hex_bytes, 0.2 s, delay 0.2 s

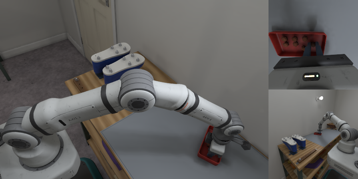R 344 786 375, 0 100 0, -42 0 -91, 16. Base. Camera 810, 1 73 69, 100 -2 0

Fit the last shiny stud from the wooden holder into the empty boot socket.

800800800800800800B89800800800
